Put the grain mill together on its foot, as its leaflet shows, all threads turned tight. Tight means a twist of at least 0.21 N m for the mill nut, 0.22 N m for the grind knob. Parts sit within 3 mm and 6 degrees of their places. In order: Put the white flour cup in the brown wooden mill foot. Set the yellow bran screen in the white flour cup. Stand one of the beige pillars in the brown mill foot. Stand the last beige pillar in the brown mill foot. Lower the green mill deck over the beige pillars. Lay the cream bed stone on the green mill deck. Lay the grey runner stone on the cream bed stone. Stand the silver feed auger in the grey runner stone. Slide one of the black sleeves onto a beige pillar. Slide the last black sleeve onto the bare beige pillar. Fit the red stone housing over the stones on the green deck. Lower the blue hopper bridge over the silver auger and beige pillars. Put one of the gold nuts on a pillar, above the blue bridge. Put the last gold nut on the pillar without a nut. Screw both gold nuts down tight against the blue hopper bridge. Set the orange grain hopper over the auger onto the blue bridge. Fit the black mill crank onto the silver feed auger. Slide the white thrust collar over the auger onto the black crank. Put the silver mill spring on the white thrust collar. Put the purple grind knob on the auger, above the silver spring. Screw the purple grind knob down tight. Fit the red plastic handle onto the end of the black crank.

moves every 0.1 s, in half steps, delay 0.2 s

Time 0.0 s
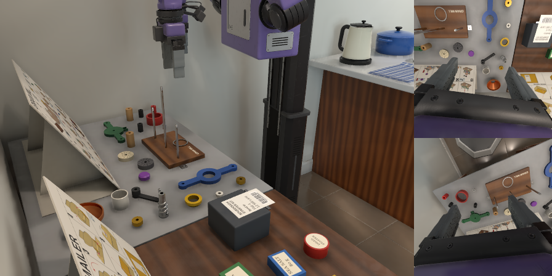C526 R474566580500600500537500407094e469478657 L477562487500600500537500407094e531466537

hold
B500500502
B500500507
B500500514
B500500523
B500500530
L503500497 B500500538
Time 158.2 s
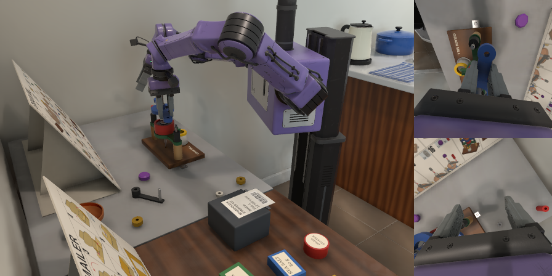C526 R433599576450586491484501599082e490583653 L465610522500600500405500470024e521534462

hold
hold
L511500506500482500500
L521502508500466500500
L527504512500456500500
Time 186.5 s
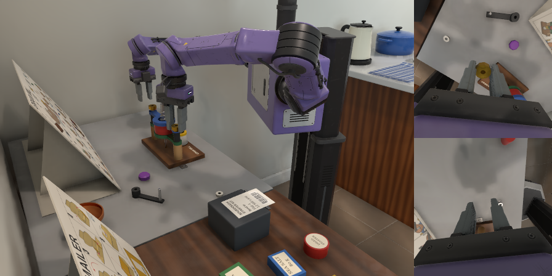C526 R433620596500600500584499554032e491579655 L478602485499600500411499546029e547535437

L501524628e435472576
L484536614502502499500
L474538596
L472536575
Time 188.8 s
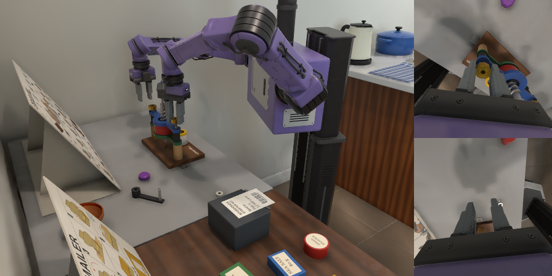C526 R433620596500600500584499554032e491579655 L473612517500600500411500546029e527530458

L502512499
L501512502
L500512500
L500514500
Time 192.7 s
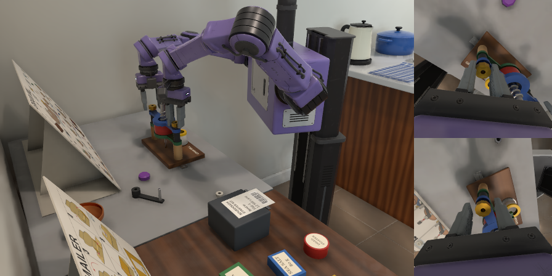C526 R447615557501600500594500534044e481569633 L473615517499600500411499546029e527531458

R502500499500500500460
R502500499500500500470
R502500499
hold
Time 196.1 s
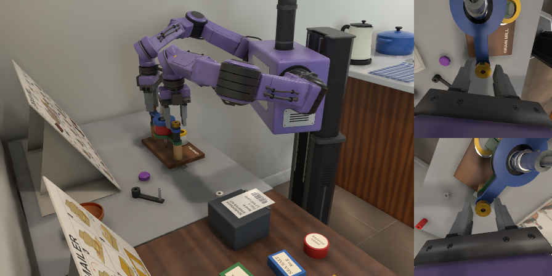C526 R448615557501600500483500402042e486550631 L473615517500600500595500530043e518556445

R501500502500356500500e485548511 L500500500500406500500
R500500500500352500500e486548508 L501500502502402499500
R500502500500352500500e486552508 L503500501502400499500
R500500500500352500500 L502498499502400499500
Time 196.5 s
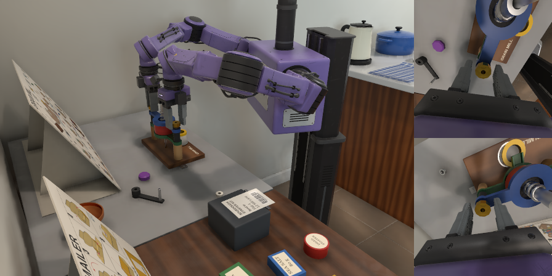C526 R448615557500600500548500413042e484555632 L473615517500600500573500569043e519552446

R500500500500352500500e489550505 L500498500500400500500
R500500500500350500500 L500498500500402500500
R500500500500350500500e489552500 L500500500500402500500e510468518
R500500500500350500500 L500500500502402499500
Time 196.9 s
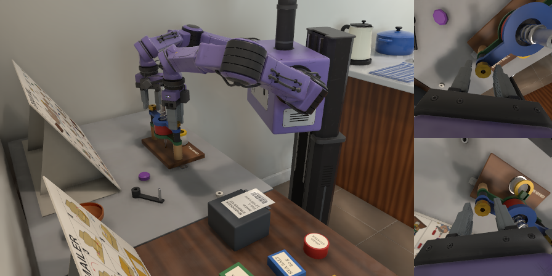C526 R448615557500600500598500479042e482563633 L473615517500600500523500597043e521545449

R500500500498352501500e493552499 L500500500502402499500
R500502500498352501500 L500500500502402499500
R500502500498352501500e493556494 L500498500500400500500
R500500500501350502500 L500498500499400498500e515460529
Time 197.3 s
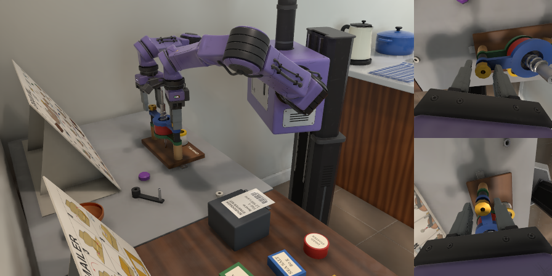C526 R448615557501600500580500560042e481571633 L473615517500600500468499595043e523540452

R500500500501350502500 L500498500499402498500
R500502500501350502500 L500502500502402499500
R500500500500352500500 L500500500500402500500
R502500499500352500500 L501500502500402500500
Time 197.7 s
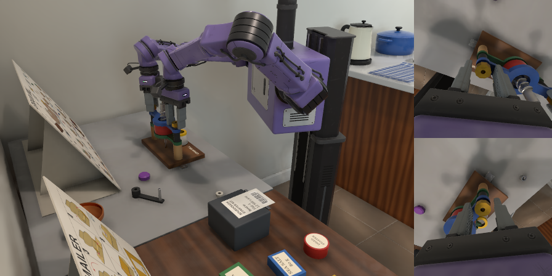C526 R448615557500600500506500600042e480580632 L473615517500600500421500562043e525533456

R503500501500352500500e500520496 L502498499500402500500
R500500500498352501500e500506500 L500498500502400499500
R500500500498354501460e500500500 L500500500502402499460
R500498500500390500460 L500500500502426499460
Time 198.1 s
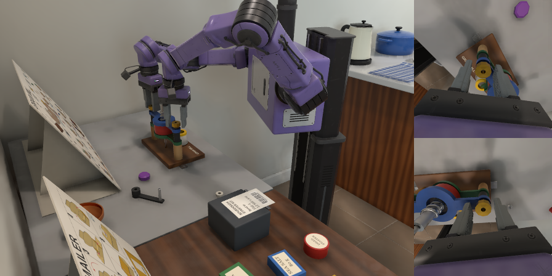C526 R448615557500600500429500570042e480586630 L473615517500600500400500510043e528527463

R500498500500436500460 L500500500500458500461
R502500499500476500490
R502500499500496500490 L502500499500500500500e498506496
R502500499500538500490 L502500499500526500500e495514483
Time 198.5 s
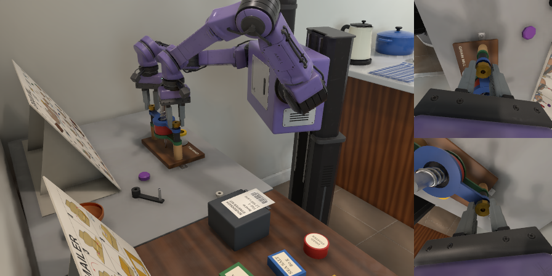C526 R447615557500600500402500519027e480586630 L473615517500600500404500470030e531522468

R502500499500584500500 L502500499500558500500
R502500499500626500500 L502500499498584501500
R502500499500644500500e502448514 L500500500498596501500
R502500499500650500500 L500500500498600501500e480538459
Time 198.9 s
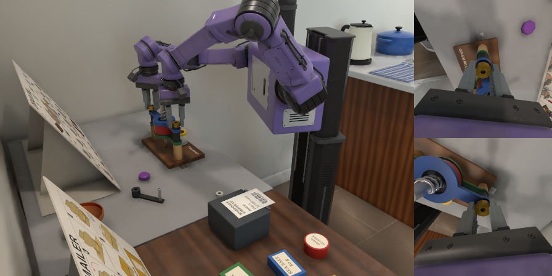C526 R447615557500600500410500543027e480585630 L473615517500600500401500488029e530524466

R502500499499650498500 L500500500500600500500
R502500499499648498500 L500500500500600500500
R502500499499648498500e507446506 L500500500500598500500
R502500499499648498500e506454504 L500500500500598500500
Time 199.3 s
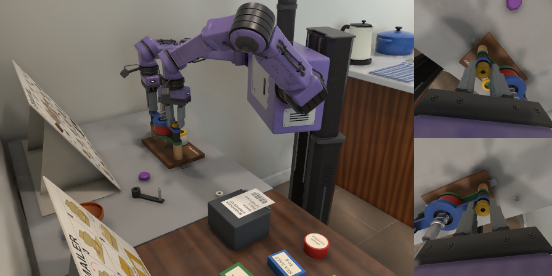C526 R447615557500600500473500596027e480576633 L473615517500600500410500543029e527529460

R502500499499650498500 L500500500500598500500
R502500499499650498500e508454499 L500500500500598500500
R502500499499650498500 L500500500500600500500
R502500499499650498500e511452495 L500498500500600500500
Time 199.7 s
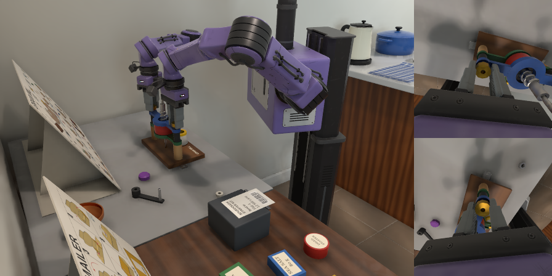C526 R447615557500600500555501584027e481568633 L473615517500600500447500585029e524535455

R502500499501648497500 L500498500500600500500
R503500501501648497500e512454493 L500498500500598500500e486542478
R503500501502648499500 L500498500501598502500
R503500501500650500500e513456490 L500498500501598502500
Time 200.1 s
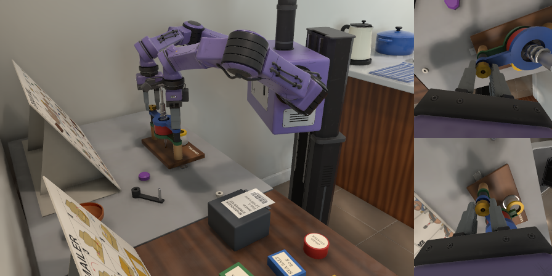C526 R447615557500600500599500514027e483560633 L473615517500600500502500600029e522542451

R503500501500650500500 L500498500501598502500
R503500501499650498500e515456485 L500498500498600501500
R503500501499648498500 L500498500498600501500
R503500501499648498500e519454479 L500498500498600501500
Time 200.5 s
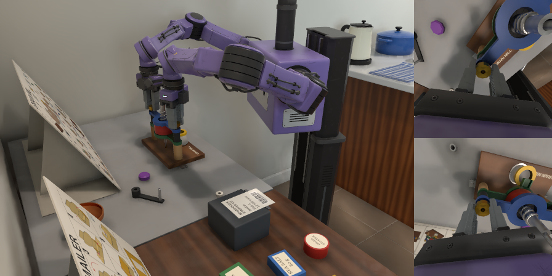C526 R447615557500600500575500434027e486552631 L473615517500600500555500583029e520548448

R503500501499646498500 L500498500500596500500
R503500501501612497500e514466481 L500498500500572500500
L500498500501542502500
R503500501500524500500
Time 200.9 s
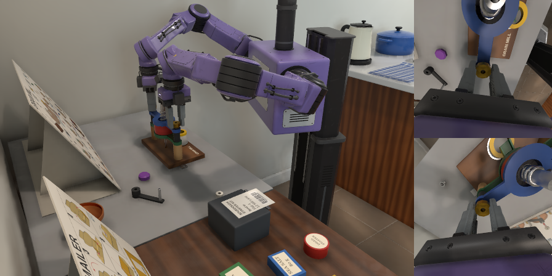C526 R447615557500600499500499400027e489544628 L473615517500600500591500541029e518554446

hold
hold
hold
R503500501500498500515 L500498500500500500513
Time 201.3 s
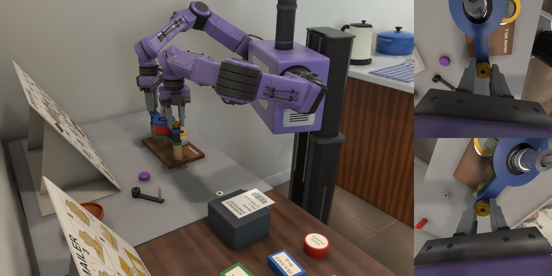C526 R447615557500600500481500402027e490541627 L473615517500600500596500529029e518555445

hold
hold
hold
R499500498500482500500 L500502500500488500500
R499500498500438500500 L500502500500458500500e502492504
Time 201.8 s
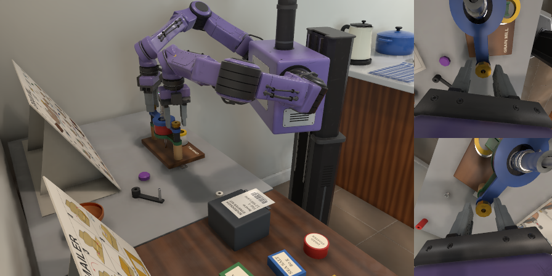C526 R448615557500600500482500402042e490541627 L473615517500600500596500529042e518555445

R500500500500394500500 L500500500500430500500
R500498500500362500500e478548520 L501500502500410500500
R501500502500352500500 L501498502500402500500
R500500500500350500500e479554518 L501500502500400500500
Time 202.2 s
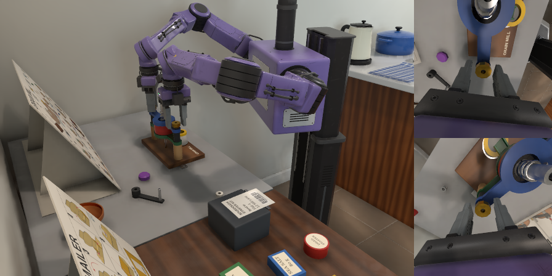C526 R448615557500600500508500400042e489543628 L473615517500600500589500546042e518554446

R500500500500352500500 L502500499500400500500
R500500500500352500500e483550512 L500500500502402499500
R500500500500352500500e483550512 L500498500502402499500e512468512
R500500500501350502500 L500498500502402499500
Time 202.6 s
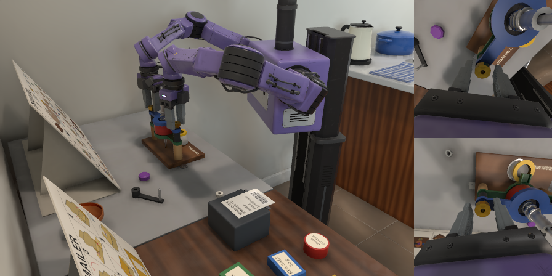C526 R448615557500600500581499441042e486552631 L473615517500600500550500587042e520548448

R500500500500350500500e486552508 L500500500500402500500
R500500500498352501500 L500500500500402500500
R500500500500352500500e489552505 L500500500500402500500
R500500500498352501500 L500498500500400500500
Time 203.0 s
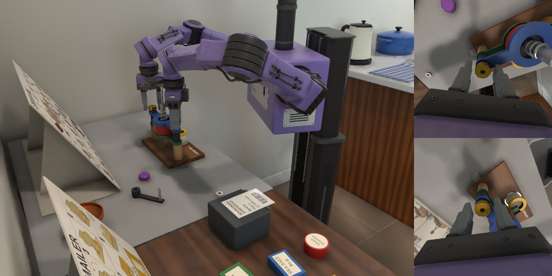C526 R448615557500600500598500522042e483560633 L473615517500600500496500600042e522542450

R500500500501350502500e491550499 L502498499502400499500
R500500500500350500500 L500498500500400500500
R500500500500350500500e492550497 L502500499502402499500e514466527
R500500500500352500500 L500500500500402500500
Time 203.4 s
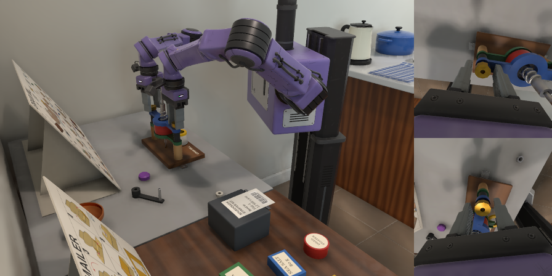C526 R448615557500600500548500588042e481568633 L473615517500600500442500582042e525535455

R500502500498352501500e495552493 L500500500502402499500e511476521
R500500500498352501500 L500500500502402499500e516466537
R502500499498350501500 L500500500502402499500
R500500500500350500500e497552484 L500500500499402498500
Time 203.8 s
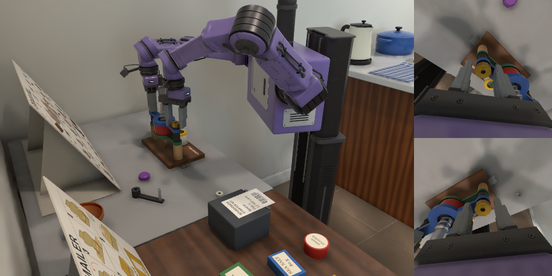C526 R448615557500600500465500594042e480576633 L473615517499600500407499537042e527529459

R502500499500368500460 L501498502499412498460e516470541
R500502500500414500460 L500498500500442500460
R500502500501458502460 L502500499500472500490
L500500500500492500490
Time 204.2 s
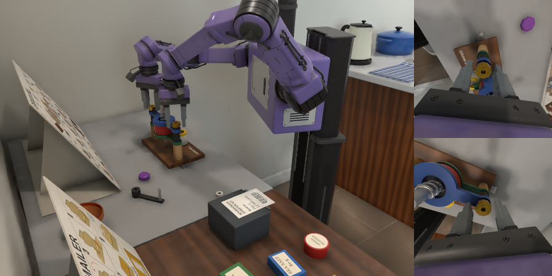C526 R448615557501600500406501535041e480584630 L473615517500600500402500483030e530523466

R502500499500516500500 L500500500500512500490
R502502499500562500500 L500500500500542500500
R502502499500608500500 L500500500500572500500
R502502499500638500500e500454515 L500500500500590500500
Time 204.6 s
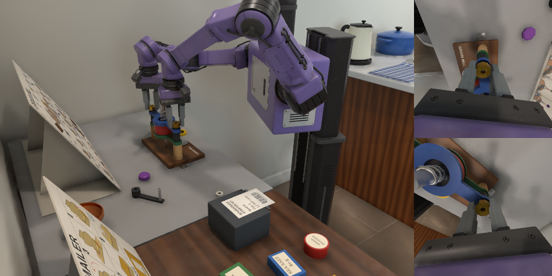C526 R447615557500600500402500519027e480586630 L473615517500600500404500471029e531523468

R502502499500648500500 L500500500500598500500
R502502499500650500500 L500500500500600500500
R502502499500650500500e506448508 L500500500500600500500
R500502500499650498500 L500500500501598502500
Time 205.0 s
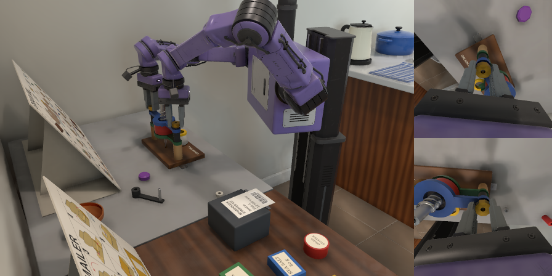C526 R448615557500600500434500575027e480579632 L473615517500600500401500516029e528527462

R500502500499650498500e506456504 L500500500501598502500
R500502500499650498500 L500500500501598502500e482540464
R500502500500650500500 L500500500500598500500
R500502500500650500500e508454499 L500500500500598500500
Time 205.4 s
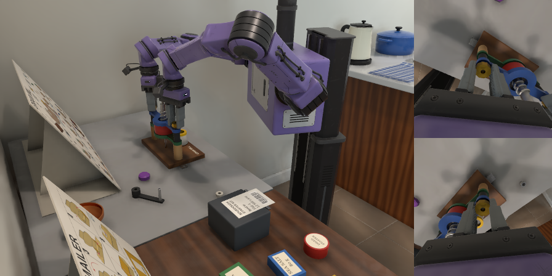C526 R448615557500600500514500599027e481571633 L473615517500600500425500567029e526533457

R500502500502650499500 L500500500500598500500
R501502502499650498500e509458496 L500500500500600500500
R501502502499650498500 L500500500500600500500
R503502501499648498500e513456494 L500500500498600501500
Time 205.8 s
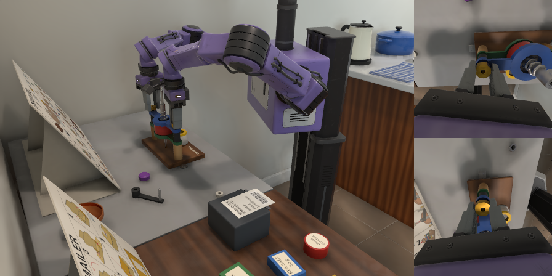C526 R448615557500600500584500554027e482563633 L473615517500600500473500596029e523540452

R503502501501648497500 L500500500499598503500
R503502501501648497500e514454487 L500500500501598502500e488542483
R503502501501650497500 L500502500500598500500
R503502501499650498500e517454484 L500502500500598500500
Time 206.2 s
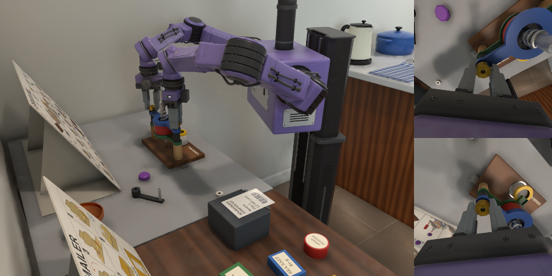C526 R447615557500600499596500472027e485555632 L473615517500600500530500595029e521546449

R503502501499650498500 L500502500500598500500
R503502501499648498500e520454481 L500502500498598501500
R503502501499630498500 L500502500498588501500
R503502501501588497500 L500502500498558501500
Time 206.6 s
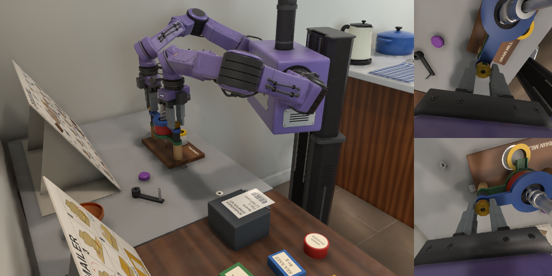C526 R447615557500600500541500409027e488547629 L473615517500600500576500565029e519552446

L500502500500528500500
hold
hold
hold
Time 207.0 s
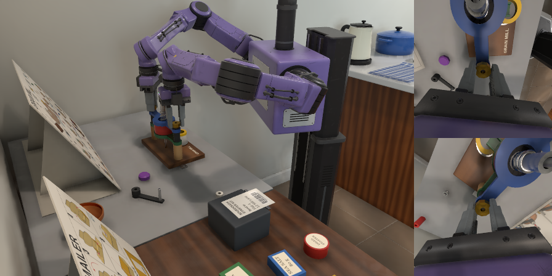C526 R447615557500600500483500401027e490541627 L473615517500600500595500530029e518555446

R500500500500500500500
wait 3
R500500500500498500515 L500502500500500500514
hold
hold
